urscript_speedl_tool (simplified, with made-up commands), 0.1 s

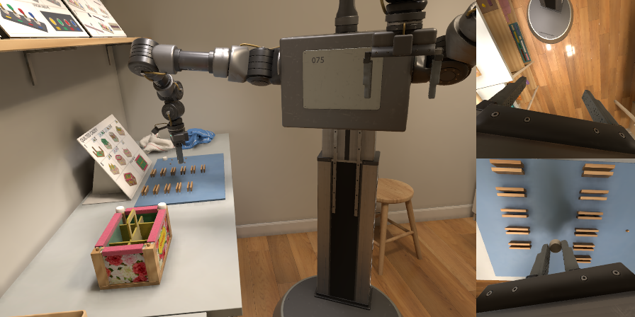R -281 473 1344, 0 100 0, -31 0 95, 24. L 323 137 707, 0 100 0, 91 0 -41, 110. Base. Camera 576, -3 34 94, 100 8 0

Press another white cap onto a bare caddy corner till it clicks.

right: speedl(in_tool([0.059, -0.229, -0.037, 0.00, 0.00, 0.00]), a=5)
right: rq_move(255)
left: speedl(in_tool([0.000, 0.000, 0.000, 0.00, 0.00, 0.00]), a=5)
left: rq_move(0)
set_base([0.000, 0.000, 0.00])
